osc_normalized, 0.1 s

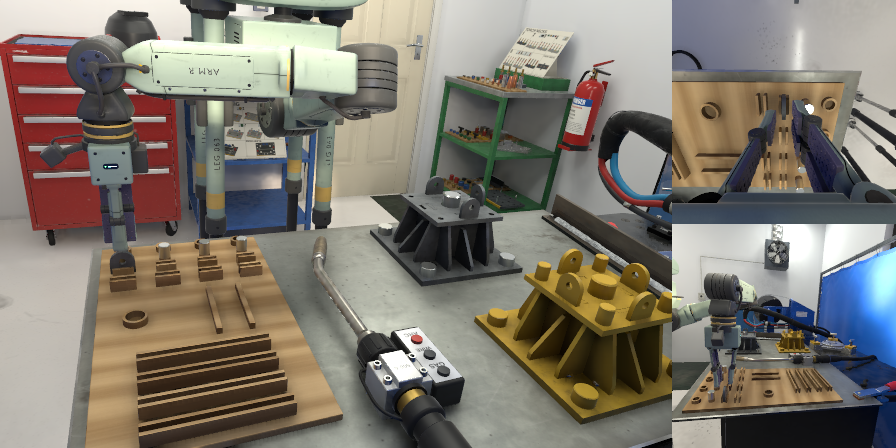R 527 -346 89, 0 0 -100, -100 0 0, 20. Base. Camera 1265 -314 432, -84 36 -40, 36 93 8

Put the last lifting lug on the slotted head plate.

[-0.001, 0.001, -0.036, 0.000, 0.000, 0.000, 0.67, 0.000, 0.000, 0.000]
